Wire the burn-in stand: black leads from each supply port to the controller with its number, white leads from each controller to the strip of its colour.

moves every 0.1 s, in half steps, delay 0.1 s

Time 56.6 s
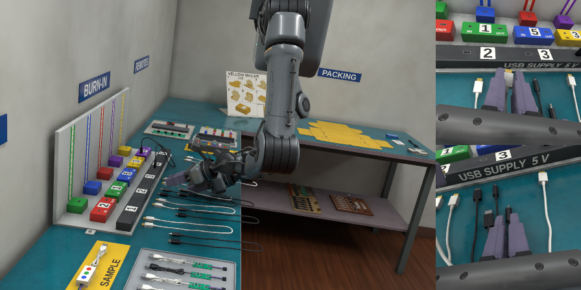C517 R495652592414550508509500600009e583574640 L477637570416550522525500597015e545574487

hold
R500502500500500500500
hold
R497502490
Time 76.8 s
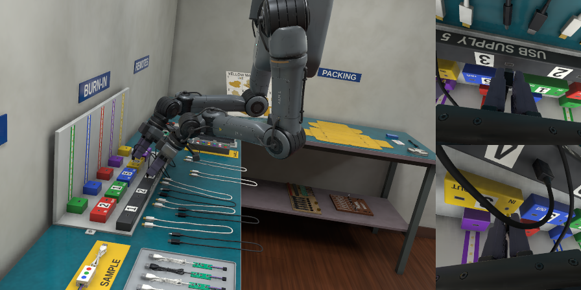C517 R441639620457586473554500416011e547580665 L460639586449586503495500400015e558579539

R500514500 L502512502
R502512500 L500510500
R504514502500500498500 L502512498500500498500
R504516502 L504516498
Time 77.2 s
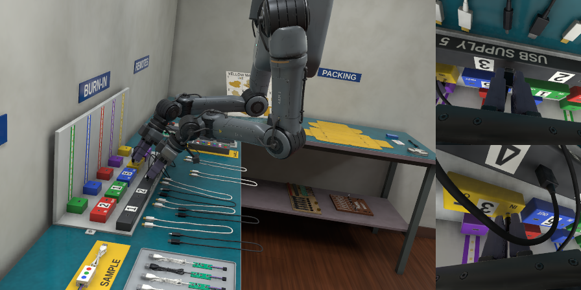C517 R441641620457586472554500416011e547580665 L461641586449586503495500400015e559579539

R506524503502500496500 L506528497498500496500
R510530505 L510538497499500494500
R510526505 L511540495
L510522497
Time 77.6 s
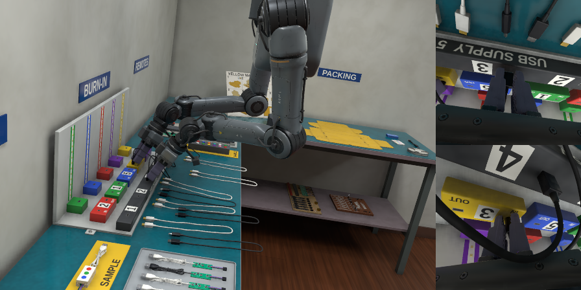C517 R441643620457586472554500416011e547580665 L461643586448586502496500400015e559579539

R508514503 L508514499
R504506502502502498500 L504506498498500496500
R500500500 L502502500498500500500
R498496500 L500496500
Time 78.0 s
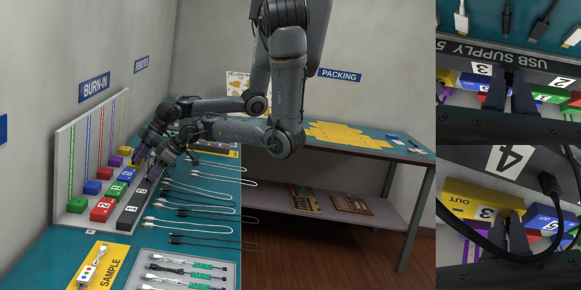C517 R441643620457586472554500416011e547580665 L461643586449586503496500400015e559579539

R498496500500500500500 L498496502
L498496502500500500500
hold
hold
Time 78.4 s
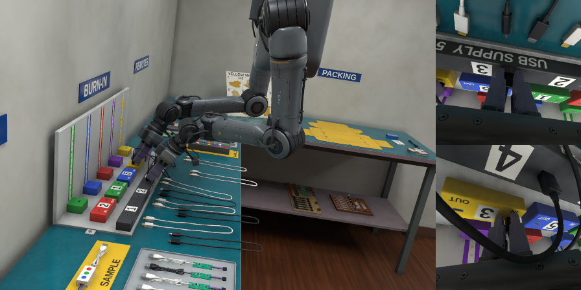C517 R441643620457586473553500416011e546580665 L461643586449586502496500400015e558579539

R498496500500500502513 L498496500502500502512
hold
hold
hold
L500498500
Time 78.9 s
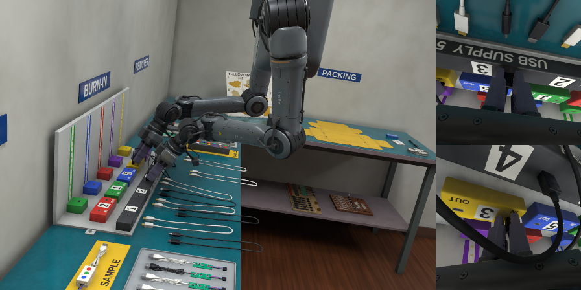C517 R441643620457586473553500416016e546580665 L460643586448586503496500400020e558579539

hold
R506494503 L504494500500500500494
R508476505498502500500 L506480501
R511452507497512512500 L514458499498504504500
